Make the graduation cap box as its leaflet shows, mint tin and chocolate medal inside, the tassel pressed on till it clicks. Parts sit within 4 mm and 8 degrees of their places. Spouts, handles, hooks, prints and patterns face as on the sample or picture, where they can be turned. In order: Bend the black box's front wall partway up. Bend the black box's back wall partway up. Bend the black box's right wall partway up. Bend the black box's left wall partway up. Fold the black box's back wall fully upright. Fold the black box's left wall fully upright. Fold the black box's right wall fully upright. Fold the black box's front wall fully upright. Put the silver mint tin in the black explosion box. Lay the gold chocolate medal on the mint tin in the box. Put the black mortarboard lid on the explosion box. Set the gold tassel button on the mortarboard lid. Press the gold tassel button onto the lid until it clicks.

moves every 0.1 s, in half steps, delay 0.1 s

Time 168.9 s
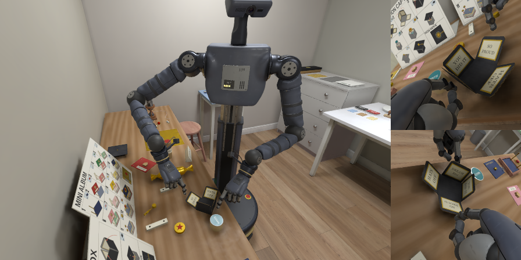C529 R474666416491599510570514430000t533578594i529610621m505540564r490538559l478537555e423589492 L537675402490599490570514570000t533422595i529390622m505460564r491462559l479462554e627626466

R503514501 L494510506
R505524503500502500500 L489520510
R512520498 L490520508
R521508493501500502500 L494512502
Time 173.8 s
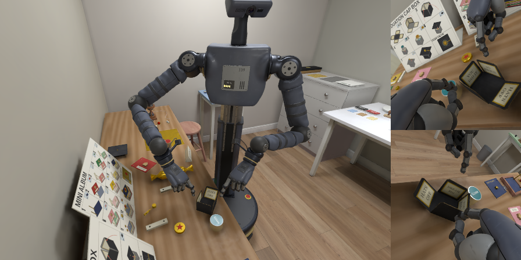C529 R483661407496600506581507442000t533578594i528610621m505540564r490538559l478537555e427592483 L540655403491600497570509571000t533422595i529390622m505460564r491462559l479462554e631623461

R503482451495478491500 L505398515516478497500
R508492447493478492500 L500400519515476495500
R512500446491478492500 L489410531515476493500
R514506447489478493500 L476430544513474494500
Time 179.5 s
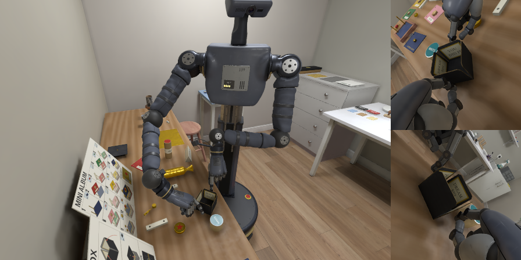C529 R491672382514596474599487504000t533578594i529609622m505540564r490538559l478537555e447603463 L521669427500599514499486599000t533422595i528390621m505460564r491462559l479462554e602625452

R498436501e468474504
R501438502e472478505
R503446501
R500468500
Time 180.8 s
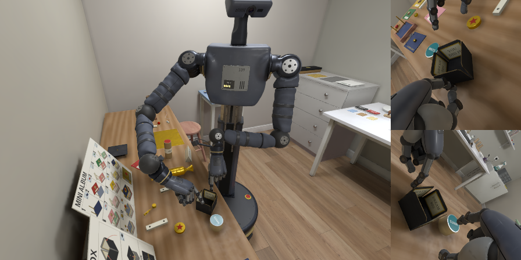C529 R491656382514596474599487504034t525525627i520607623m506541569r490538561l478537556e441597464 L521669427500599514499486599000t533422595i528390621m505460564r491462559l479462554e602625452

Rr500501503l500500501
Rl500500501
R502498499t499504500i499496501r500501501l500501502 L502496499
R508488497504508499500t500511501i500488502 L513472496498504501500
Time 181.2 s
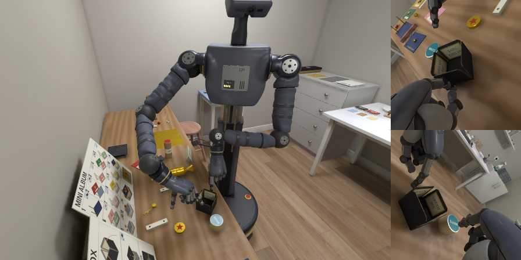C529 R491656382514596474599487504070t515489623i516606624m506543574r490540565l478538558e441597464 L521669427500599514499486599000t533422595i528390621m505460564r491462559l479462554e602625452

R516482492510516499500t500514501i500484502 L529446486496510501500
R527492487513520500500t500503501i500494501 L551432475494516502500
R541504484513522502500t500514501i500485501m500500498r500500498l501501498 L565430466491522503500
R547510482511522503500t500502499i500497499m500501500r500499500l501500500 L570434458491526503500e587468459
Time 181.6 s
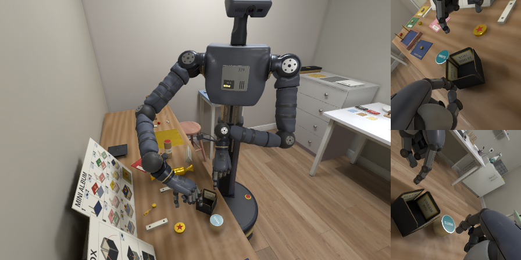C529 R494654380512597479599486493051t515501625i515592626m506543574r490540566l478539560e442597462 L527659424500599511507489599000t533422595i528390621m505460564r491462559l479462554e609623449

R549512482511522503500t500499499i500500499m500500501r500500501 L574436455491526503500e591458457
R546514481511522503500t500498499i500504499m500500501r500500501l500500501 L574438455490524501500e592454466
R549512482511522503500 L573440453490524501500e592448472
R551508483511522503500t500502500 L573440453492524501500
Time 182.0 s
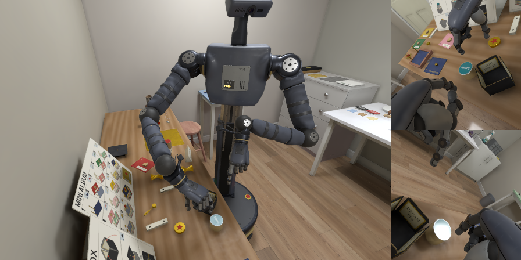C529 R506657376507599488596490473047t515504625i515589625m506544574r490540566l479539559e449599456 L545643413499600502528498596000t533422595i529390621m505460564r491462559l479462554e634612439

R553504487512522504500 L575440452491524499500
R550498492512522504500 L573442453489524499500
R543496496510520505500 L574442455489526499500
R525504500508514504500 L574438455489526497500
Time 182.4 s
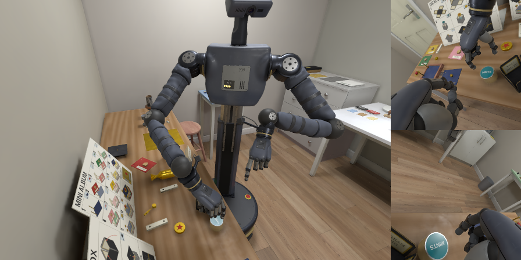C529 R517658374502600496590496457046t515505625i515589625m506544574r490540566l479539559e455599451 L562630402499600494546505589000t533422595i529390621m505460564r491462559l479462554e655596438

R511510501505510503500 L572436455489524497500
R502508499 L570436458489524497500
R500504500 L569432460489524497500
L569428467489524497500
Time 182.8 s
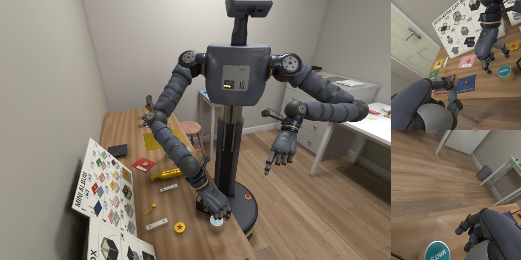C529 R519659374500600499587500451046t515505625i515589625m506544574r490540566l479539559e456599450 L576617393500599487560511579000t533422595i529390621m505460564r491462559l479462554e669581441

L567424472491524497500
L558426477490522495500
L547434484490520495500
L527462491495512497500
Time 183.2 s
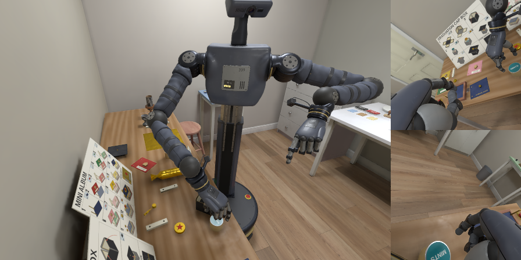C529 R520659374500600499587500451046t515505625i515589625m506544574r490540566l479539559e456599450 L591601386500598478574515566000t533422595i529390621m505460564r491462559l479462554e680561450

L509488497
hold
hold
hold
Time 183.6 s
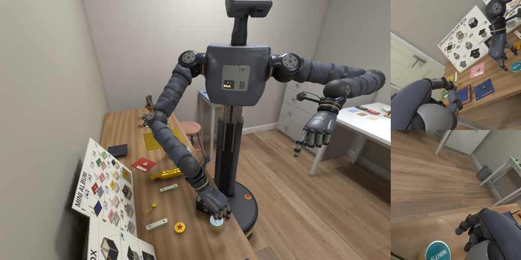C529 R519659374500600499587500451046t515505625i515589625m506544574r490540566l479539559e456599450 L594595385499597476578516561000t533422595i529390621m505460564r491462559l479462554e682556453

hold
R499498503
L498502501
hold
hold
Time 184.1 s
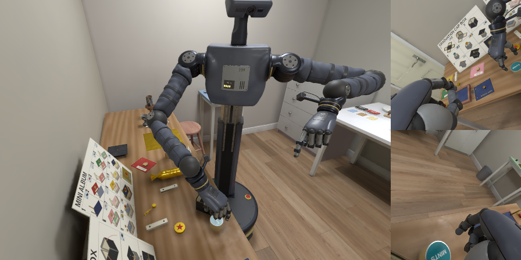C529 R519659374500600499587500451046t515505625i515589625m506544574r490540566l479539559e456599450 L594596385499597476578516561000t533422595i529390621m505460564r491462559l479462554e681556453

L501500502
hold
R501508502500494500500
R503522503500482500500
R505532503500478500500
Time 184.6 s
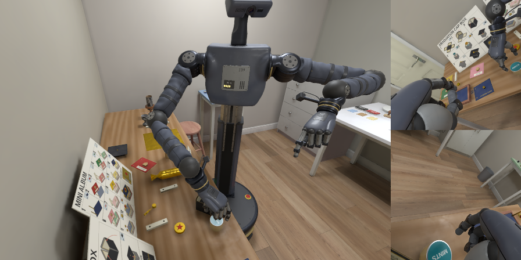C529 R519660374500600499589500455046t515505625i515589625m506544574r490540566l479539559e456599450 L594596386499597476578516561000t533422595i529390621m505460564r491462559l479462554e682556453

R504536501500482500500
R501534502500488500500
R501528502
R500518500
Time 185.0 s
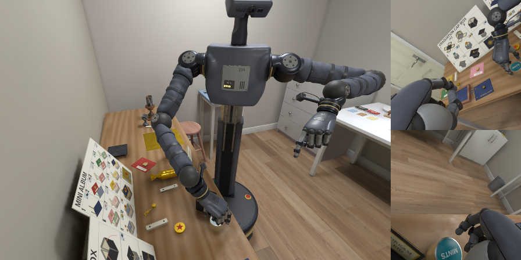C529 R520668375500600500594500466046t515505625i515589625m506544574r490540566l479539559e461601449 L594596385499597476577516561000t533422595i529390621m505460564r491462559l479462554e682556453

hold
hold
Rt500503500i500496500
R498500501t500504500i500495500
Ri500495500
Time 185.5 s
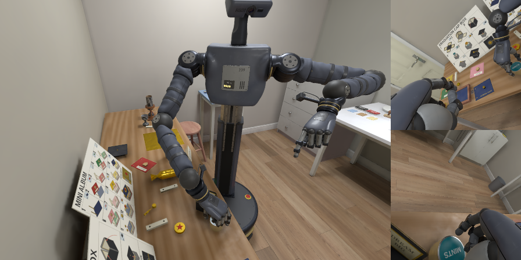C529 R520670375500600500594500466042t515507625i515585625m506544574r490540566l479539559e463602449 L594596386499597476577516561000t533422595i529390621m505460564r491462559l479462554e682556453

Rt500503500i500495500
Rt500503500i500495500
Rt500503500i500495500
Rt500503500i500495500
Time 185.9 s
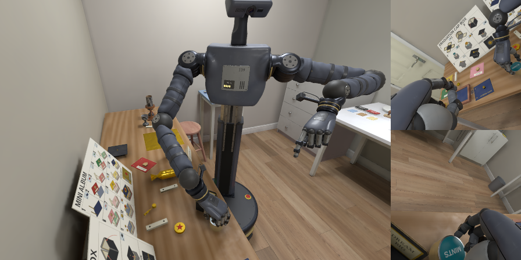C529 R520670375500600500594500466036t515511625i515580625m506544574r490540566l479539559e463602449 L594596386499597476577516561000t533422595i529390621m505460564r491462559l479462554e682556453

Rt500503500i500495500
Rt500504500i500495500
Rt500502500i500498500
Rt500507499i500493499m500500498r500500498l500500499
Rt501513499i501488498m500500497r500500497l501500497
Rt501514498i501486497m500500497r500500497
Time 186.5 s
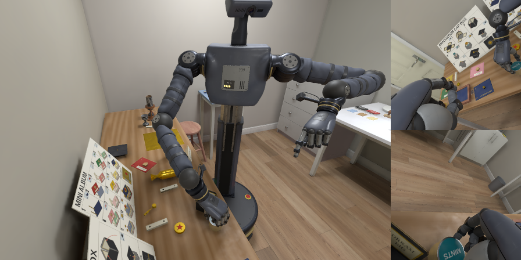C529 R520670375500600500594500466032t515513624i515576625m506544573r490540565l479539559e463602449 L594596386499597476578516561000t533422595i529390621m505460564r491462559l479462554e682556453

Rt501516498i502484497m500500497r500500497l501501497
R500498500m500500497r500500497
R500492500m500500497r500500497l500500498
R500482500m500500497r500500497l500500498e490488495
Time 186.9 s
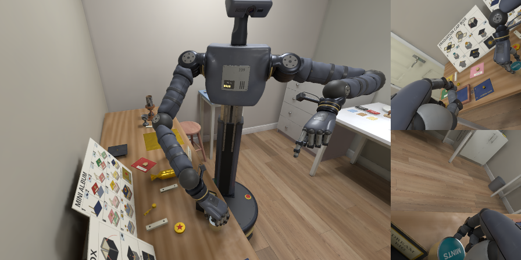C529 R520670375500600500594500466031t515514624i515575625m506544570r490540562l479540556e463602449 L594596386499597476578516561000t533422595i529390621m505460564r491462559l479462554e682556453

R500468500
R500460500m500500497r500501497l500501498
R501472502
Rm500500497l500501498
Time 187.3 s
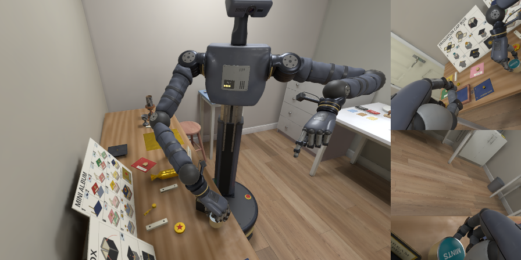C529 R520664375500600499594500466031t515514624i515575625m506544566r490540559l479540553e459599448 L594596385499597476578516561000t533422595i529390621m505460564r491462559l479462554e682556453

Rm500501498r500501499
hold
hold
Rm500501499r499501499l500501499
R499486504500492500500
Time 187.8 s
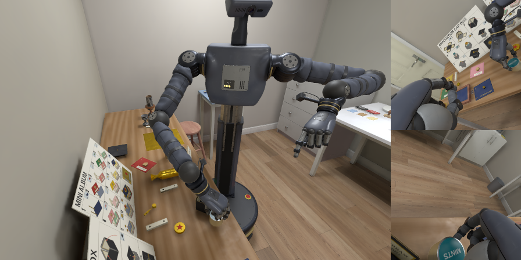C529 R520662375500600500594500466031t515514624i515575625m506545563r490542557l478541551e459599448 L594596385499597476577516561000t533422595i529390621m505460564r491462559l479462554e682556453

R497466509500478500500
R494456521500468500500
R493458536501464502500
R492462545500464500500
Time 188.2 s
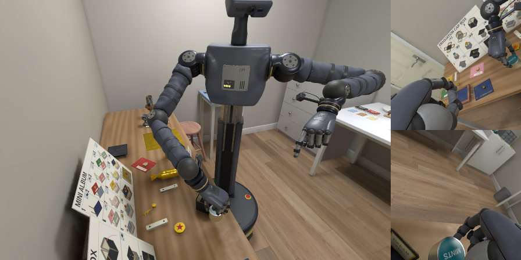C529 R519655378500600499599500483031t515514624i515575625m506545562r490542556l478542551e456595447 L594596385499597476578516561000t533422595i529390621m505460564r491462559l479462554e682556453

R492466551502464499500
R490468552502464499500
R490468552502464499500
R492474545502466499500
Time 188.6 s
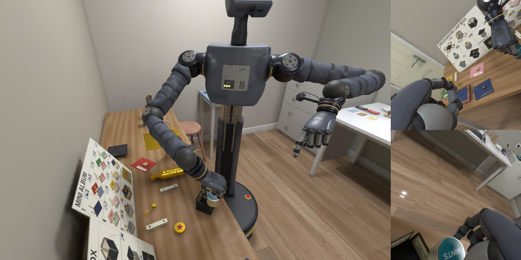C529 R517647389500600499599500511031t515514624i515575625m506545562r490542556l478542551e450593449 L594596386499597476578516561000t533422595i529390621m505460564r491462559l479462554e682556453

R493488536501466502500
R494498525501472502500
hold
hold
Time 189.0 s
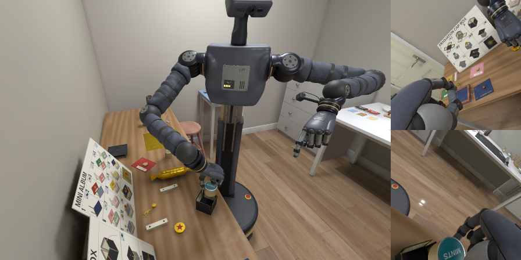C529 R516645396500600499595500533031t515514624i515575625m506545562r490542556l478542551e450592449 L594596386499597476577516561000t533422595i529390621m505460564r491462559l479462554e682556453

hold
R491518505
R482538510500502500500e492508513
R482548510e494510515
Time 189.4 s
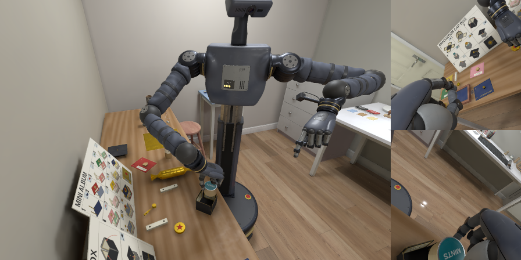C529 R515648397500600500595500532031t515514624i515575625m506545562r490542556l478542551e449593451 L594596386499597476577516561000t533422595i529390621m505460564r491462559l479462554e682556453

R487550506
R493552504
R498552501
R500552500
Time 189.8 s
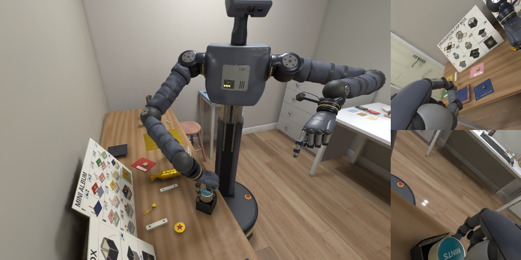C529 R512658398500600500595500532031t515514624i515575625m506545562r490542556l478542551e450596452 L594596386500597476578516561000t533422595i529390621m505460564r491462559l479462554e682556453

R500546500
R500536500
R500524500
R500512500
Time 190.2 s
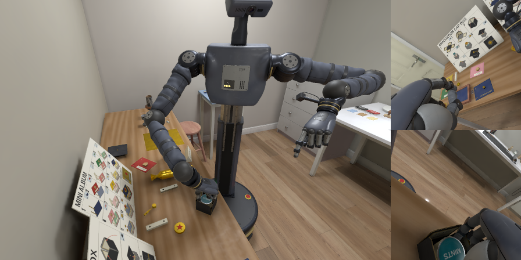C529 R512668398500600500595500532031t515514624i515575625m506545562r490542556l478542551e454600453 L594596385500597476577516561000t533422595i529390621m505460564r491462559l479462554e682556453

Rt501512499i501489499r500501500
Rt500504500i500496500r500501500
Rt500499500i500501500r500499500
Rt500498500i500502500r500499500
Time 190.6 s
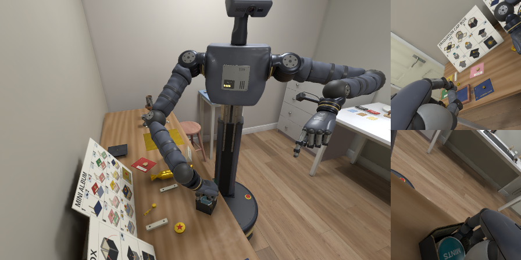C529 R512669398500600500595500532033t515513625i515576626m506545562r490543556l478542551e454600453 L594596386499597476578516561000t533422595i529390621m505460564r491462559l479462554e682556453

Rt500497500i500503500
Rt500496500i500504500
Ri500506500m500499505r500500503l500498504
Rt500499500m500499506r500499503l500499503
